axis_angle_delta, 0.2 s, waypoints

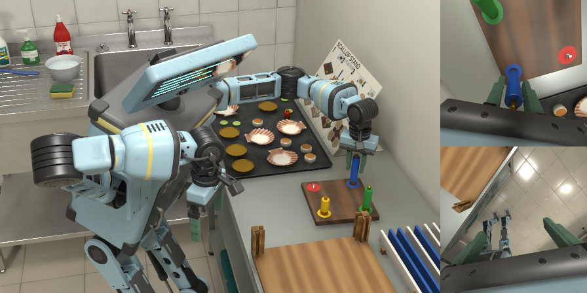R 333 -274 1190, 0 0 -100, 0 -100 0, 110. L 551 359 990, 0 -1 -100, -100 1 0, 32. Base. Camera 807 -1209 2092, -35 76 -55, 91 42 -1

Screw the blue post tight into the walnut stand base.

right position: 0.0 0.0 0.0; rotation: -0.28 0.95 -0.15 0.1
left position: 0.0 0.0 0.0; rotation: -0.07 -0.02 -1.00 0.5; gripper: 1.3
base: 0.0 0.0 0.0
